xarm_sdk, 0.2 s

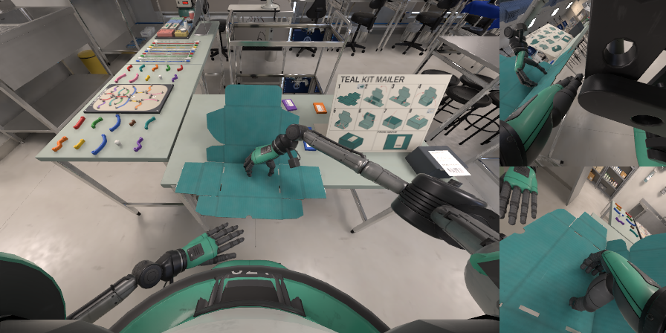R 466 -40 798, -6 2 -100, 4 100 2, 62, tips 15 8 125, 21 85 125, 4 84 125, -12 86 121, -27 87 110. L 197 106 712, 15 -23 -96, -49 83 -27, 30, tips 56 -104 74, 27 -143 97, 4 -154 102, -17 -145 97, -40 -124 84. Base. Head 0 50. Camera 104 0 1342, 59 0 -81, 0 -100 0
right.set_servo_cartesian([465.7, -40.0, 797.6, 179.1, -3.3, 177.9])
right.set_gripper_position(549)
right.move_thumb(15.1, 7.6, 124.6)
right.move_index(21.3, 85.2, 125.3)
right.move_middle(4.0, 83.9, 125.3)
right.move_ring(-12.4, 85.9, 121.2)
right.move_little(-27.5, 87.1, 109.8)
left.set_servo_cartesian([197.5, 106.1, 712.4, -164.3, 0.6, -149.6])
left.set_gripper_position(264)
left.move_thumb(55.9, -103.7, 74.4)
left.move_index(26.9, -143.5, 97.2)
left.move_middle(4.1, -153.5, 101.7)
left.move_ring(-17.4, -144.8, 97.5)
left.move_little(-40.2, -123.8, 84.4)
base.move(0.0, 0.0, 0.0)
head.move(-0.1, 50.0)

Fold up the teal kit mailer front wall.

right.set_servo_cartesian([465.9, -41.8, 787.0, 179.7, -3.9, 177.7])
right.set_gripper_position(560)
right.move_thumb(14.5, 10.2, 124.6)
right.move_index(21.3, 85.4, 125.3)
right.move_middle(2.0, 91.9, 127.3)
right.move_ring(-12.5, 85.7, 121.2)
right.move_little(-27.9, 90.4, 108.5)
left.set_servo_cartesian([223.3, 94.1, 712.5, -164.5, 0.2, -146.2])
left.move_thumb(56.2, -103.7, 74.3)
left.move_middle(4.1, -153.5, 101.0)
left.move_ring(-17.4, -144.9, 97.4)
left.move_little(-40.5, -124.6, 83.1)
